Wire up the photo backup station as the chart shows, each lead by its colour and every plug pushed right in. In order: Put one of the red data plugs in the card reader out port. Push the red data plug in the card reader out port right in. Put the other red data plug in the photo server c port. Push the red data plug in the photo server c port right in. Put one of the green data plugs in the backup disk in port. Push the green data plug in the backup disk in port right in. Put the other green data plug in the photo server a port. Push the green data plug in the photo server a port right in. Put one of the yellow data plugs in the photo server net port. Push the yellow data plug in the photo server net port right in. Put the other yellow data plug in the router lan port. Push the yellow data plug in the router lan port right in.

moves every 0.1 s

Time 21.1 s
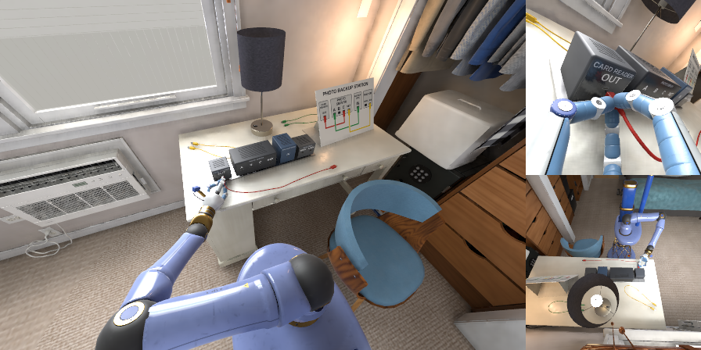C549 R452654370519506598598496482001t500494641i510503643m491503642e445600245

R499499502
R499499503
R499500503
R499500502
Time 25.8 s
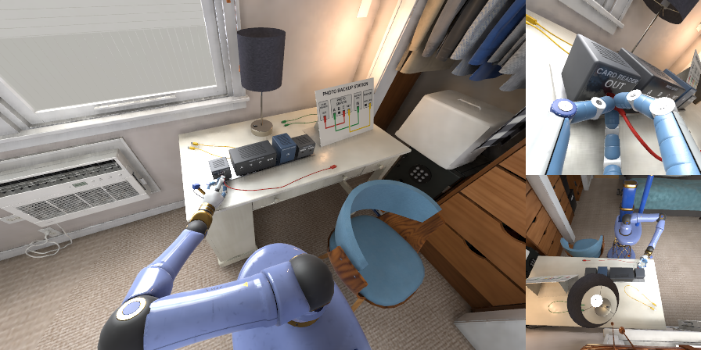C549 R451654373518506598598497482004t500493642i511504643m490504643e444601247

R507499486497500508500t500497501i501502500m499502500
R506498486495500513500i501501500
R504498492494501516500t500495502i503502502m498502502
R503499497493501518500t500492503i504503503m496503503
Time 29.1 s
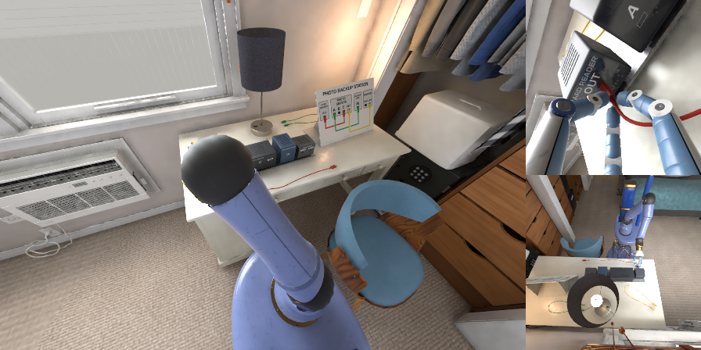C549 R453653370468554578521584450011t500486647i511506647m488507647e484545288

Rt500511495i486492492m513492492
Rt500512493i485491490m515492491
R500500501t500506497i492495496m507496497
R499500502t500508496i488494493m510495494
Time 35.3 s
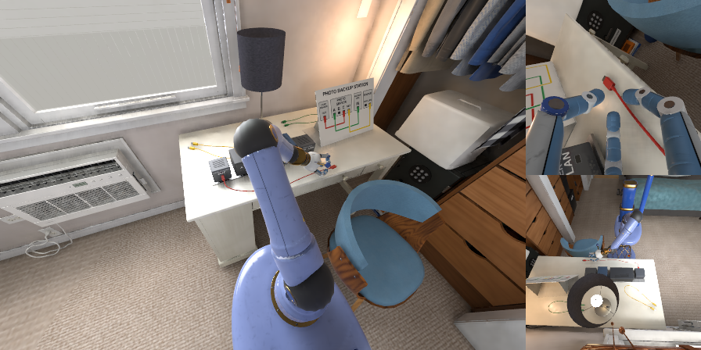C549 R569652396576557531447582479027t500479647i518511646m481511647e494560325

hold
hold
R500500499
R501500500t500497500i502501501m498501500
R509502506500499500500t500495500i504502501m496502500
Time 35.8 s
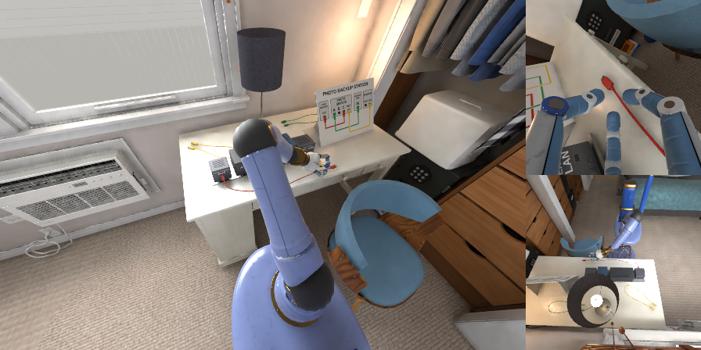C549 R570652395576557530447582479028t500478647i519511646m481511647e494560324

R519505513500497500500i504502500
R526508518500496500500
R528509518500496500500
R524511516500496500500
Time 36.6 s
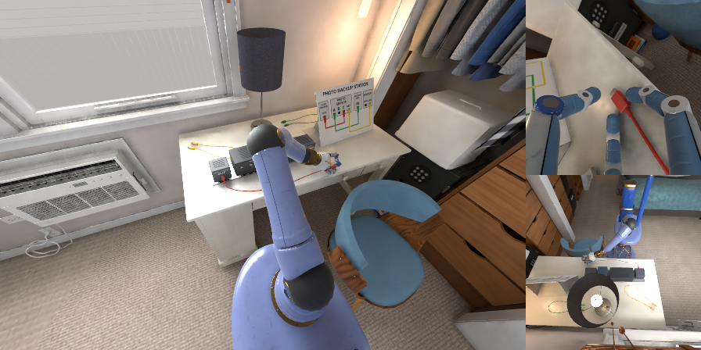C549 R584660405574557535448582475036t500474647i523513646m478513647e500571336

hold
Rm499503500
Ri500502501
Rt500502500i498501501m501502500
R500502500t500504499i497500500m504500500
R500503499t500507498i493498498m508497498
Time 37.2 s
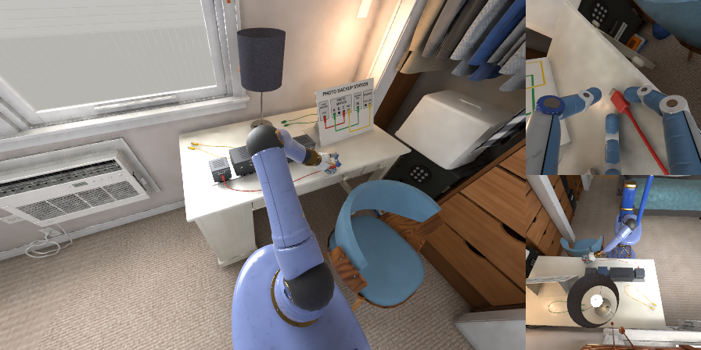C549 R584661406574557535448582475032t500476647i521511646m479510646e500571336

Rt500510496i489495495m513495495
Rt500510496i488495495m513495495
Rt500508497i490495496m510495496
hold
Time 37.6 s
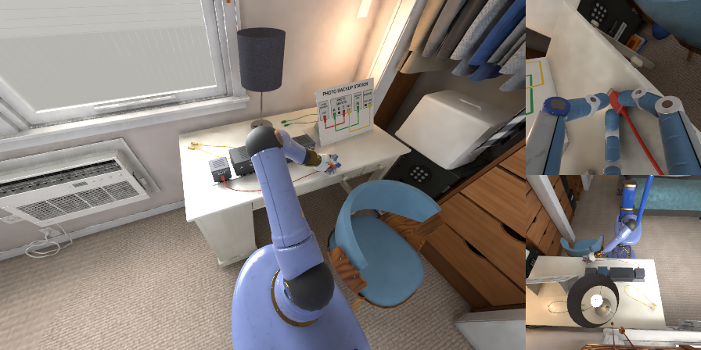C549 R584661405574557535448582475013t500487643i515506644m486505643e499572336

hold
hold
hold
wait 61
R499489500
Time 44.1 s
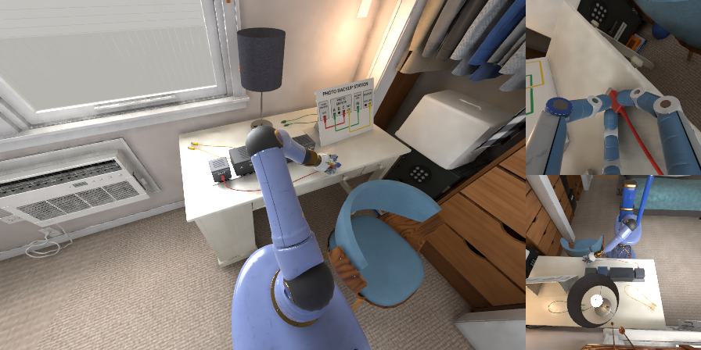C549 R584661405574557535448582475012t500489642i515505644m486504644e499572336

R497479499499499501500
R488477496496495504500
R479481493494490506500
R473483493492487507500
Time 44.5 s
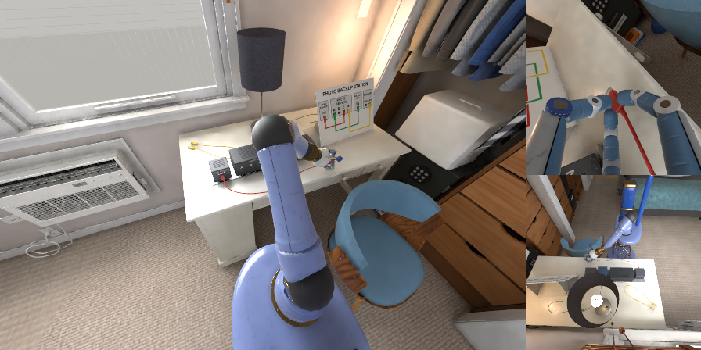C549 R579653404569562538447578468011t500489642i515505644m486504644e504560328

R471486493492485508500
R471487492493484508500
R470489492493484507500
R469491493494483507500
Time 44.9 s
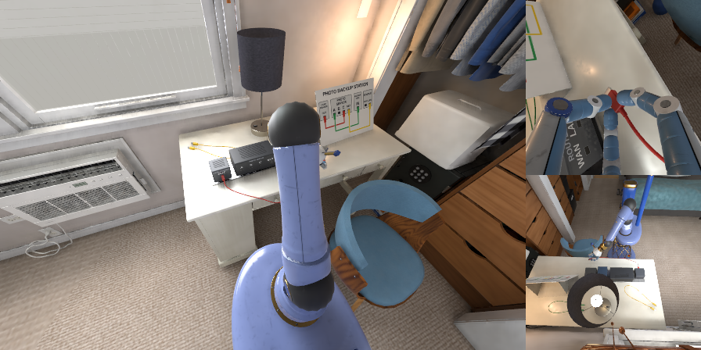C549 R566647401553572545449569448011t500489642i515505644m486504644e513547316

R470493493495483507500
R470493492496483507500
R469494492497482506500
R469496492499482506500
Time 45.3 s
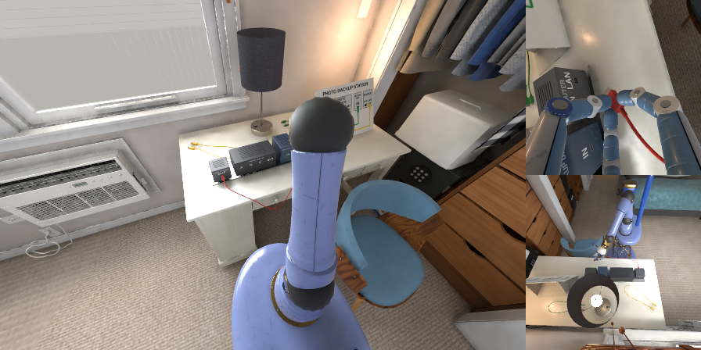C549 R551643398531579553461561431011t500489642i515505644m486504644e520540306

R469497493500482506500
R469498493501482505500
R469498492502482504500
R467499492503482504500
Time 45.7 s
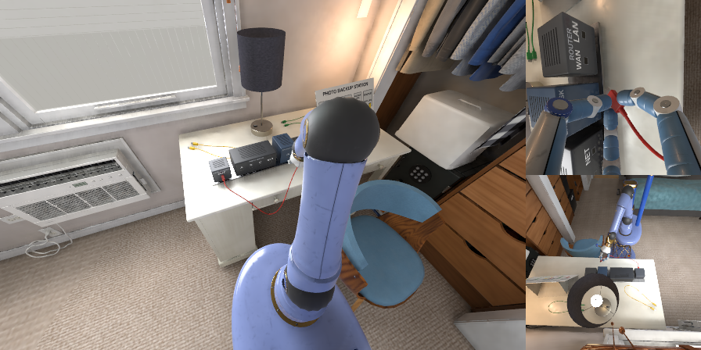C549 R537642394512579560477561424011t500489642i515505644m486504644e525537298

R467500492504482503500
R468502492505482503500
R467503492507482502500
R467504492508483502500
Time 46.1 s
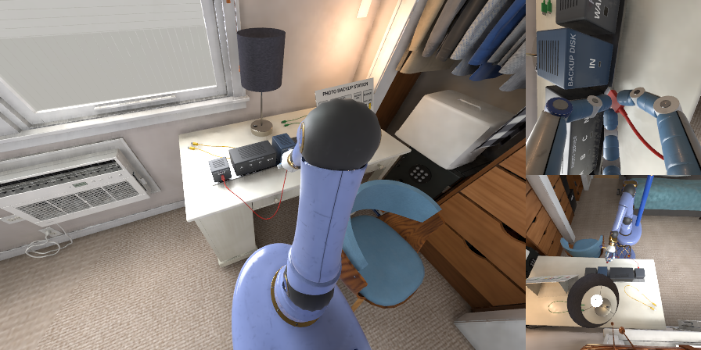C549 R524642391495574567493566426011t500489642i515505644m486504644e522535294

R467504493508484501500
R468505493509484500500
R468507492511485500500
R468509492512486500500
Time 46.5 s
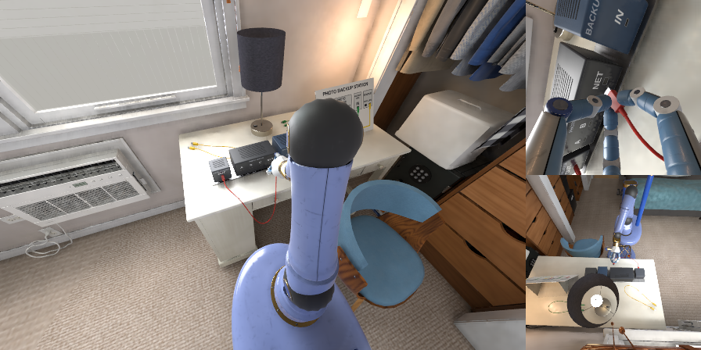C549 R510643388479564573509576436011t500489642i515505644m486504644e518536296

R470510493511487499500
R476508495509490499500
R482507497507492499500
R489507501504495500500
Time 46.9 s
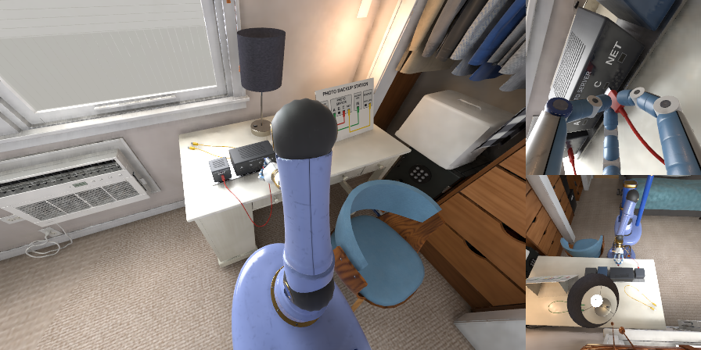C549 R499647386468554578519584450011t500489642i515505644m486504644e513539302

R493507504502498500500
R496508506
R497508507
R498505505
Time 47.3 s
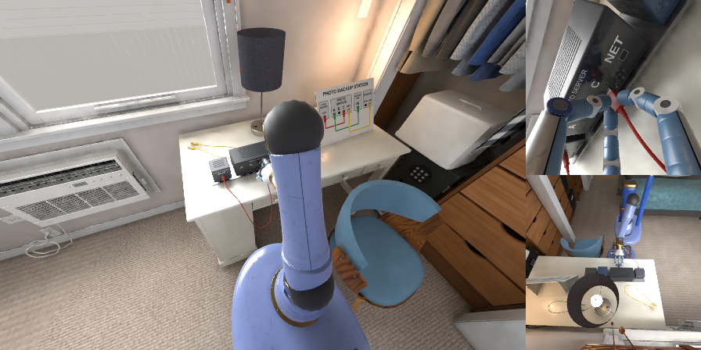C549 R497650388467553578520585451011t500489642i515505644m486504644e510542307

hold
R500500500
hold
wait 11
R499500501
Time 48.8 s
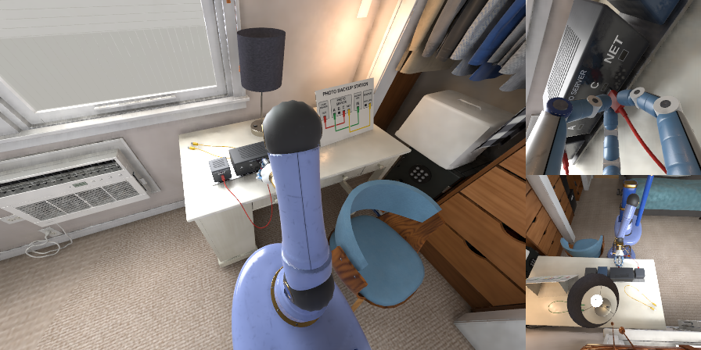C549 R497650389467553578519585451011t500489642i515505644m486504644e510542308

R498499502
R498499503
R499500503
R499500503
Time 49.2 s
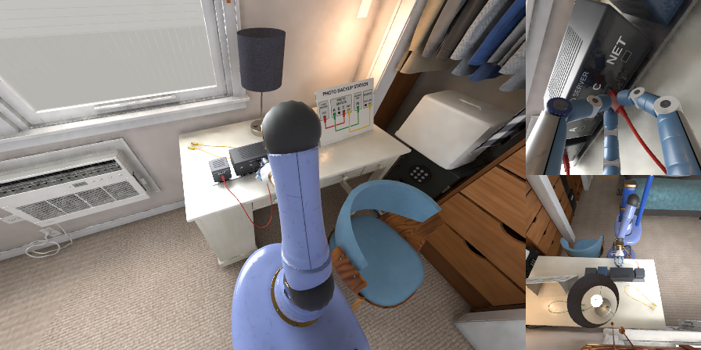C549 R496650390467553578519585451011t500489642i515505644m486504644e510543308

R499500502
R499500502
R499500502
R499500502
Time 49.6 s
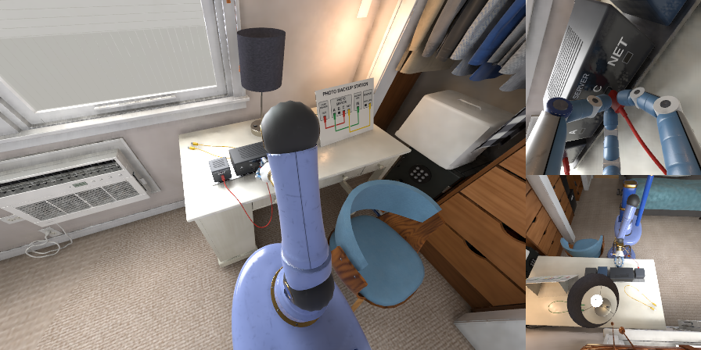C549 R496650391467553578519585451011t500489642i515505644m486504644e509543309

R499499503
hold
R499499503
hold
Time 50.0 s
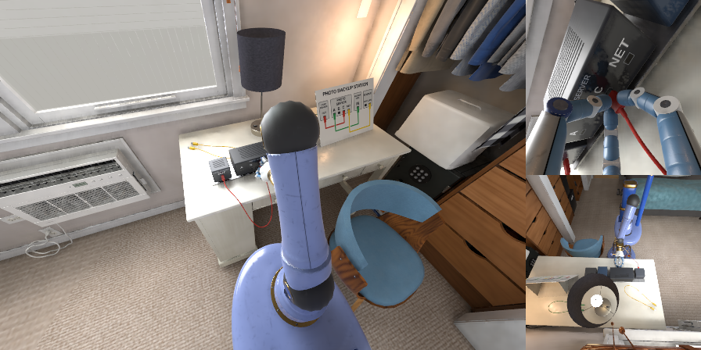C549 R495650391467553578519585450011t500489642i515505644m486504644e509543309

hold
hold
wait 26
R499500503t500502499i490497495m511498495
Rt500504498i486495493m514496493
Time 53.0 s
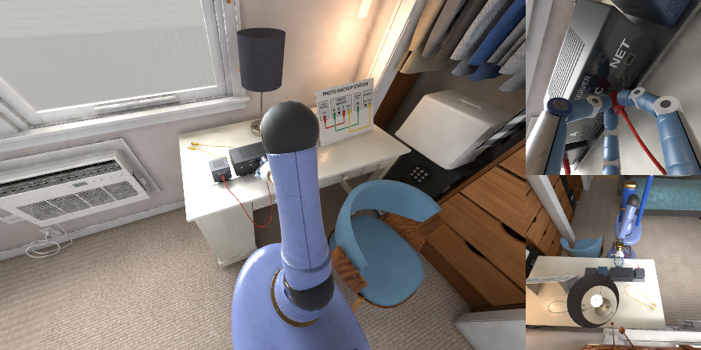C549 R495650392467553578520585450010t500490642i515505643m487504643e509543309

R498500504t500505498i486495493
R498500505t500503499m514496493
Rm514496493
hold
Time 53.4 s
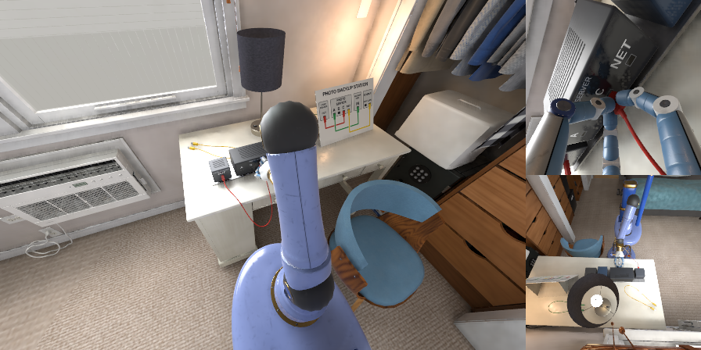C549 R495650392467553578520585450007t500494640i514504643m487503643e509543309

hold
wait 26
R498500504
R498500506
R497500507
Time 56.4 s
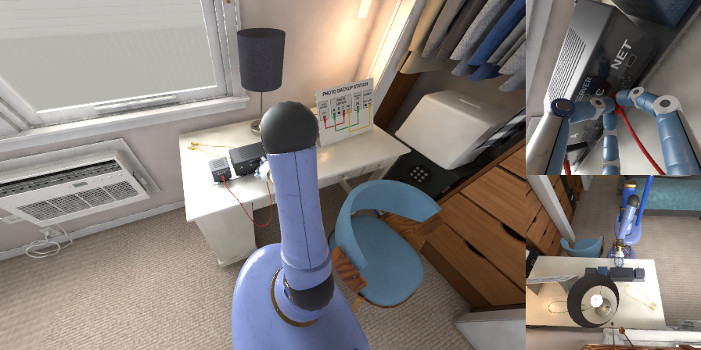C549 R495650393467553578520585450007t500494640i514504643m487503642e509543310

hold
R498500505
hold
hold
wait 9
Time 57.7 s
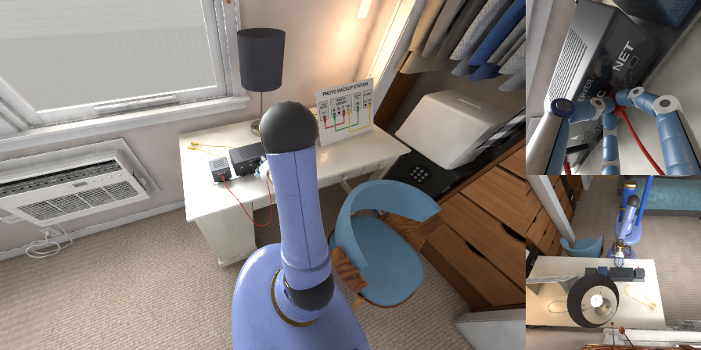C549 R495650393467553578520585450007t500494640i514503643m487502642e509543310

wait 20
R499501502t500501499i484496492m515496492
R500501500t500504497i481493489m518493489
Rt500499500i487496494m513496494
Rt500490505i498502501m501503501
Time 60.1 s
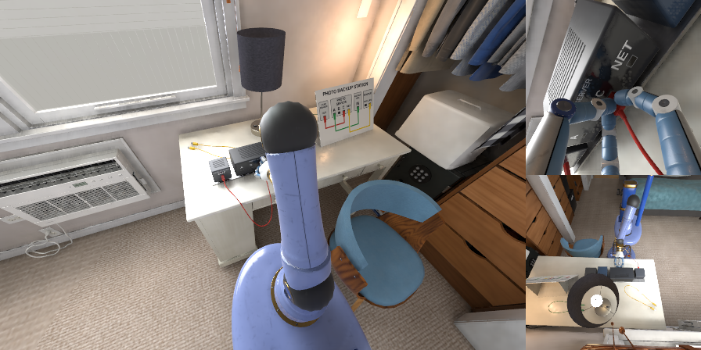C549 R495651393467553578520585450006t500495639i514502642m487500642e509544310

Rt500483507i506507504m495510504
Rt500485506i507508504m493511505
Ri506508503m493509504
R500499498i502505502m496504502
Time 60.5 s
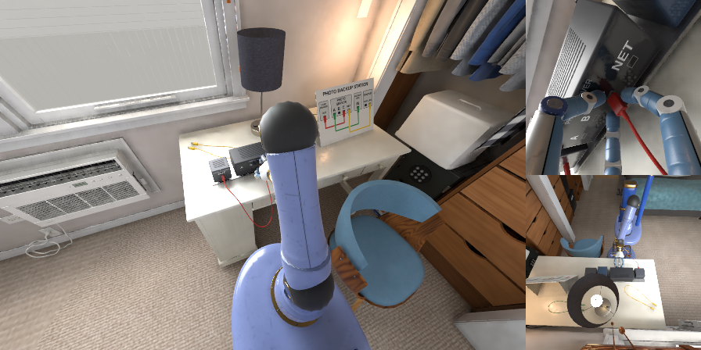C549 R495650393467553578519585451025t500481645i519508646m482510646e509544310

R503499492t500496502i500502500m500501500
R506500486i499500500
R506500486500500499500
R504500490499500498500t500501500
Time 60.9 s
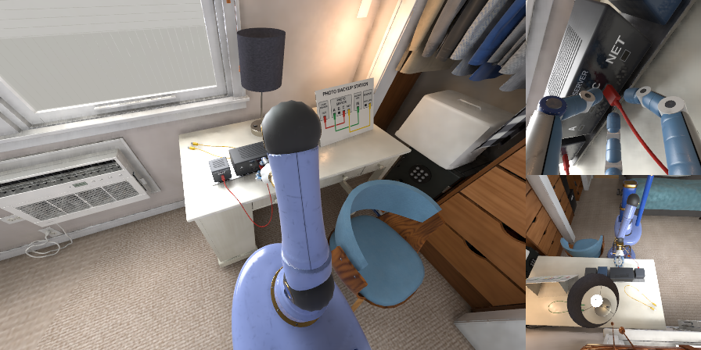C549 R496650388467553578520585451030t500477647i520511647m480512647e510542308

R502500495
hold
hold
hold
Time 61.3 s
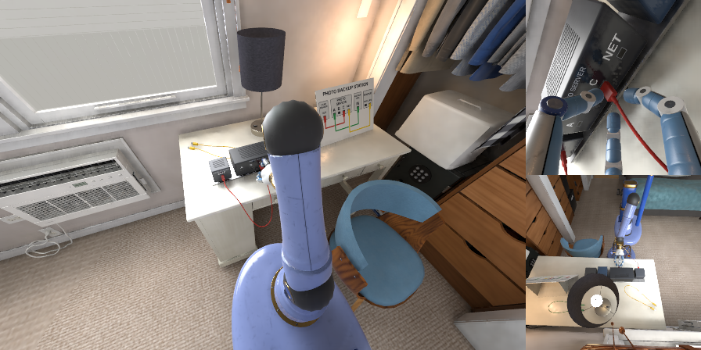C549 R497650387468554578521584450029t500478647i520511647m480512647e510542307

R500502501t500501500i499499500m501499500
R500504502t500507497i491495496m508495496
R500503502t500503500i498499500m502498500
Rt500504500i495497500m505497500
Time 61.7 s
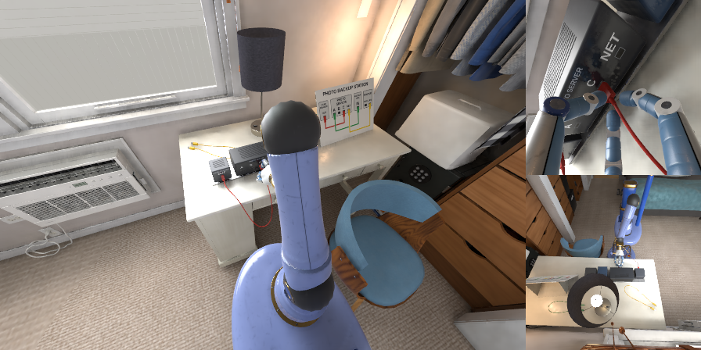C549 R497651388468554578521584450020t500482646i516509646m484509645e509543308

Rt500502502i499499502m505497502
Rt500504501i497498501m503498501
Rt500505500i496498500m504498500
Rt500507497i492496496m508496496
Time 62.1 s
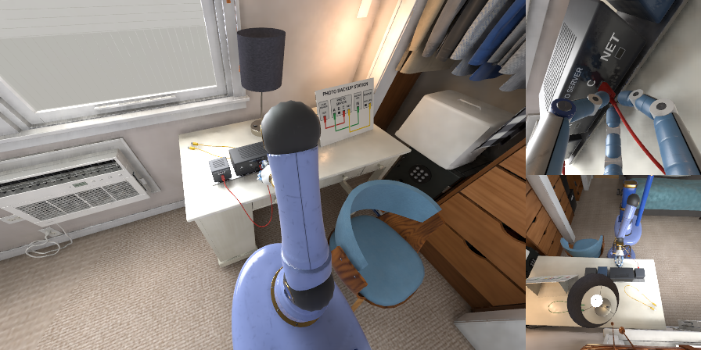C549 R497651388468554578521584450013t500486647i513507647m488507647e509543308

Rt500516491i480489487m521488487
Rt500502499i497498499m503498499
R500499501t500502500i496498499m503498499
R499498502m503498498
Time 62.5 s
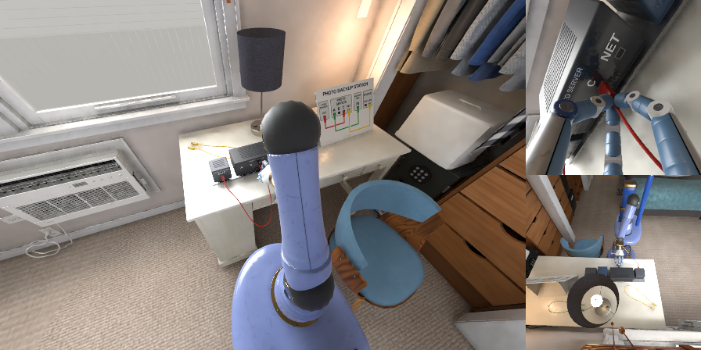C549 R497651388468554578521584450003t500491645i509505645m492505645e509543308

R498499503
R498499504t500502499i495497497m505497497
R498500505t500503499i494497497
R497500506i493496496m507496496
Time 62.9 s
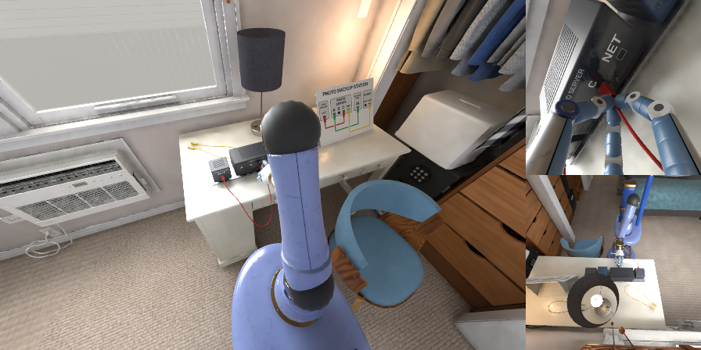C549 R497651389468554578521584450002t500493644i509506645m492506645e509542308

R497500507t500504498i492495496m508495496
R497499507t500504498i491494495m509494495
R497499507
R497499507m508494495
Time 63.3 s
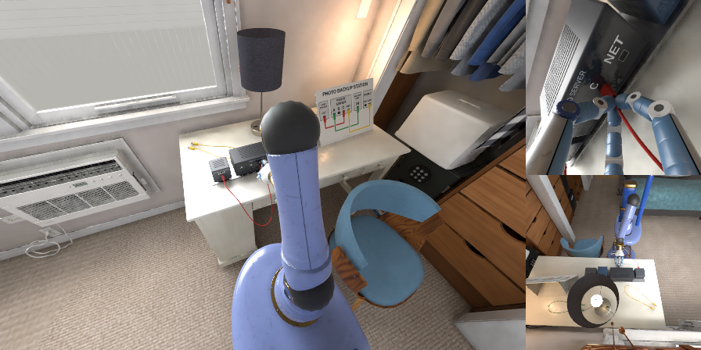C549 R496651390468555577521584450002t500495643i508506645m492506645e509543308

R496500508t500502499
R496500509
Rm509493495
Rt500502499i490492494m510492494
R497500508i489492494m511491494
Rm511491493
R497500507t500503499i489491493
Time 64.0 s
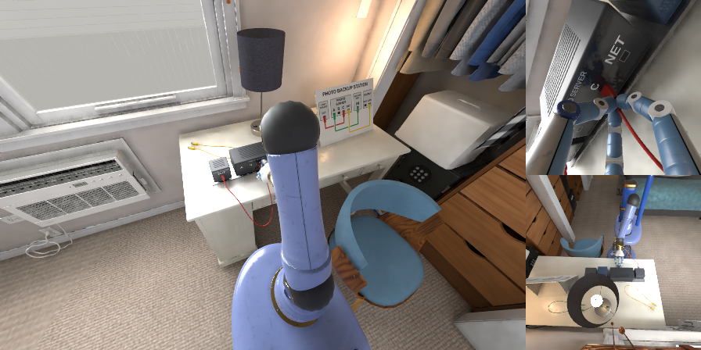C549 R496651390468555577521584449002t500496643i509507645m492507645e509543309

R499500503
R500500499t500502499i489492493
R501500498t500498500i493495496m507494496
Rt500491502i502500499m498500499
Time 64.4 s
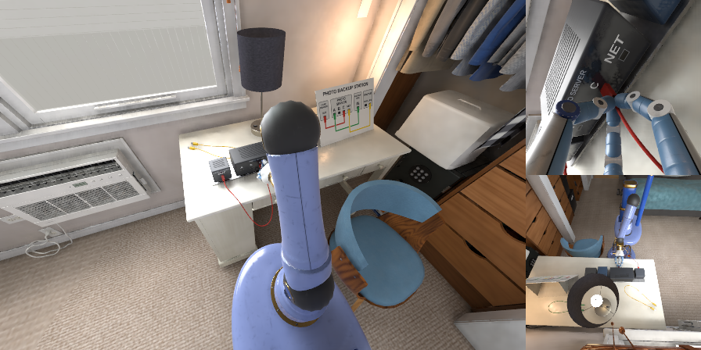C549 R496651389468554578521584450002t500494643i509505645m491505645e509542308

Rt500486503i508504501m492504501
Rt500487503i509505501m491506501
Ri507505502m492505502
R500500499t500498501i503502501m497502501
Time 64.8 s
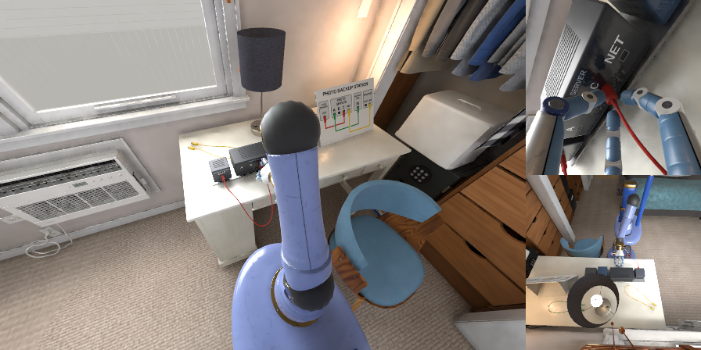C549 R496651389468554578521584450024t500480647i517510646m483510646e509542308

R501498498t500499500i502501500m498501500
R502489494
R505479490
R510470489499504500500
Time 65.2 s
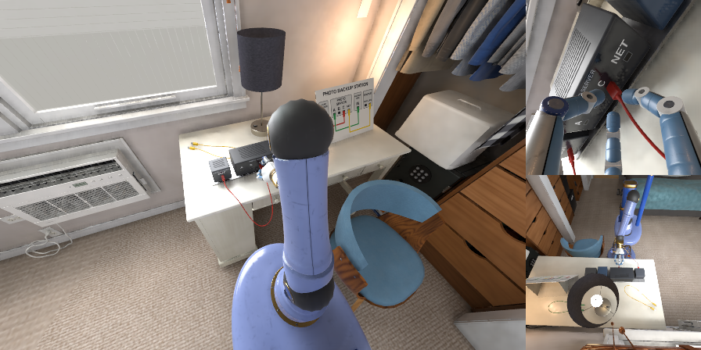C549 R498645386468554578521584450026t500479646i518510646m482511646e512539302

R515465492498508500500
R520465500498513500500
R524469507498517501500
R523479510498516501500
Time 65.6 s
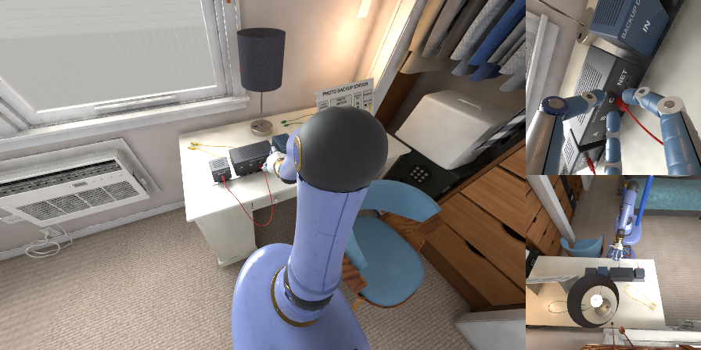C549 R507631387484556581509583445026t500479646i519510646m482511646e519533285

R523486510498514500500
R523490511498513500500
R528492513498514500500
R535493517498517500500
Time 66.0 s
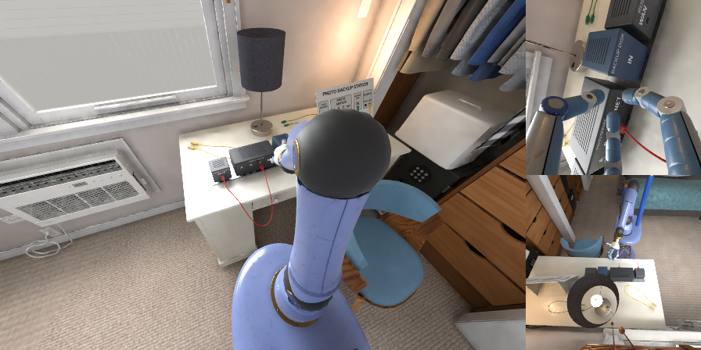C549 R519627392500559581498581441026t500479646i519510646m482511646e519533283

R541493520498519500500e470506513
R543493520498520499500
R542493521498520499500
R542494520498520499500
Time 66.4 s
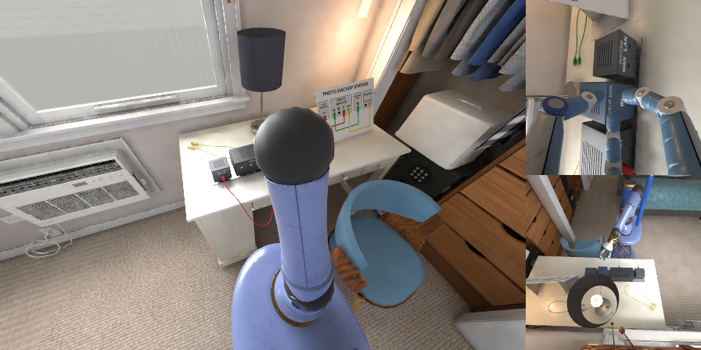C549 R537624401522562575480578441026t500479646i519510646m482511646e508536290

R542494520498520499500
R541493520498519499500
R534494517499516499500e487515526
R526496513499512500500e493512521
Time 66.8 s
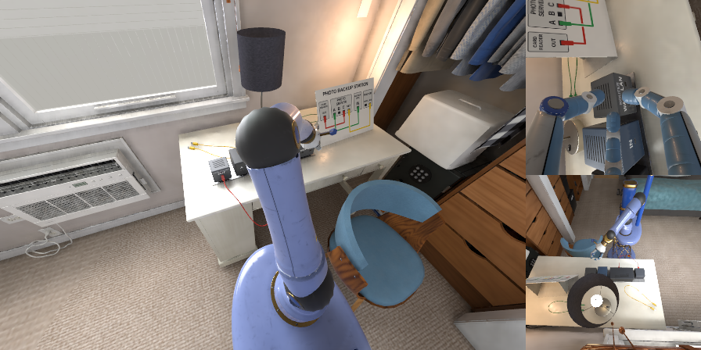C549 R553622408539564566467577445026t500479646i519510646m482511646e500541301

R516498507500507499500e495508513
R506500503500503499500
hold
hold
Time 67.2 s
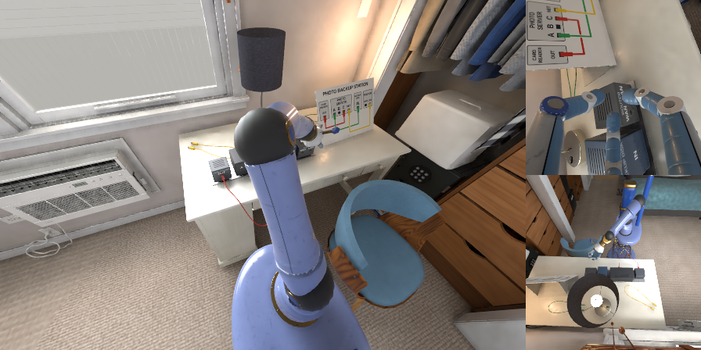C549 R556622409543564564464577447026t500479646i519510646m482511646e499543304

hold
B504500501
B511500502
B520500502
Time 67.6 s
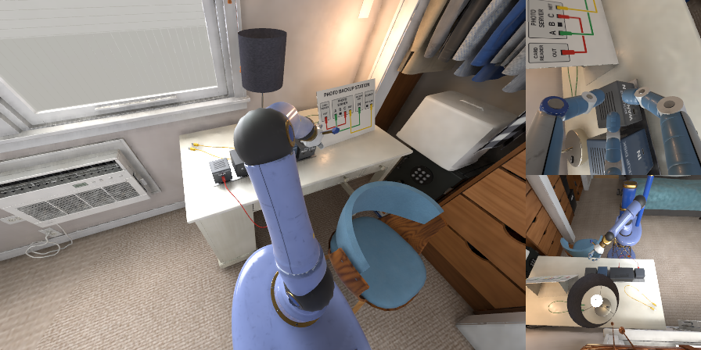C549 R556622410543564564465577447026t500479646i519510646m482511646e499544304

B529501503
B535501504
B539502504
B541502505
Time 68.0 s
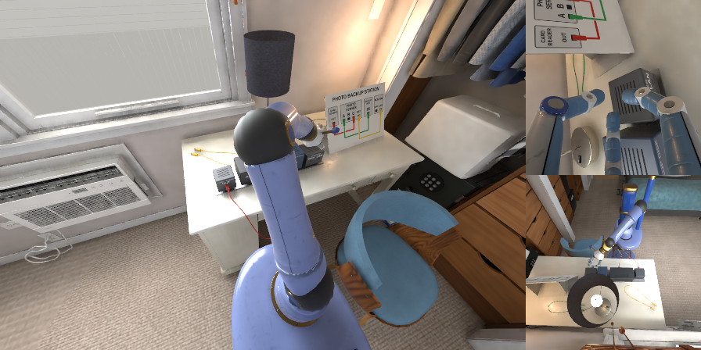C549 R555622410543564564465577447026t500479646i519510646m482511646e499544304

B541501505
B539501504
B534501503
B528501503
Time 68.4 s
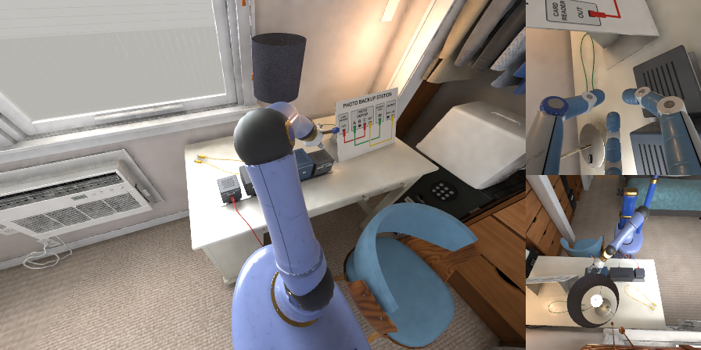C549 R556622409543564564465577447026t500479646i519510646m482511646e500543303

B519501503
B510501501
hold
hold
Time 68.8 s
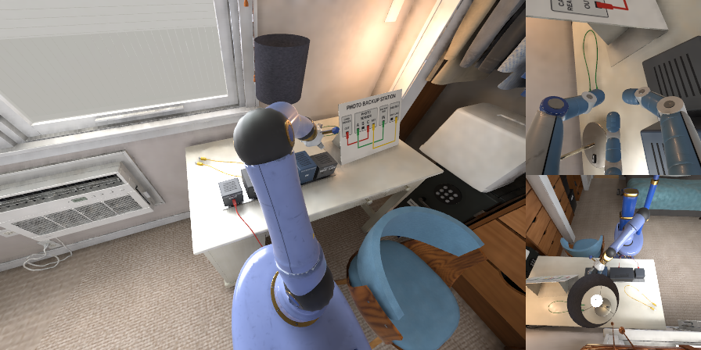C549 R556622410543564564465577447026t500479646i519510646m482511646e499544304

hold
R497504511500501500500
R495508523500502500500
R492514536500503500500
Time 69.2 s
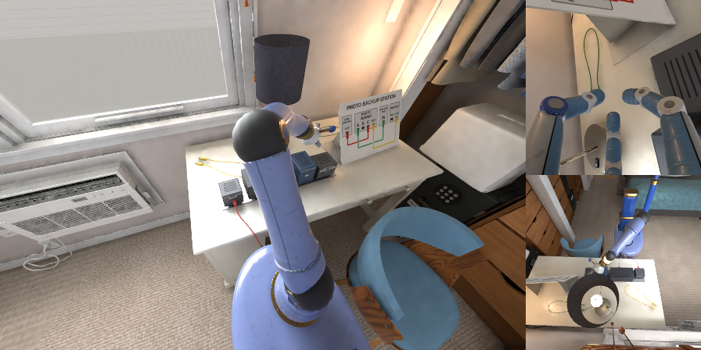C549 R554625416544564563463577447026t500479646i519510646m482511646e498546309

R491516543500503500500
R490519547500503500500
R490521547500503500500
R490524546500503500500
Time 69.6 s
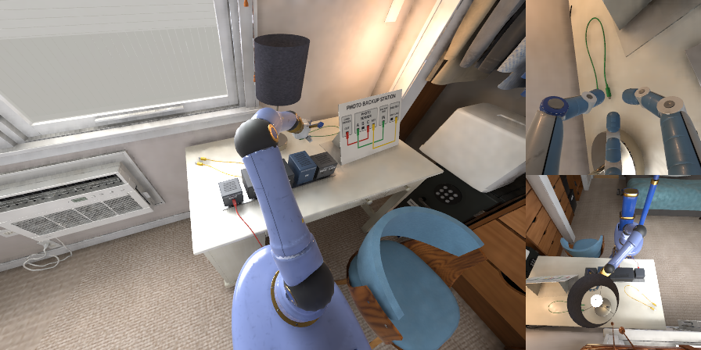C549 R550633436547565560461576448026t500479646i519510646m482511646e495560325

R492527544500503501500e500544536
R494531542500502501500
R495532539501502500500
R497526531
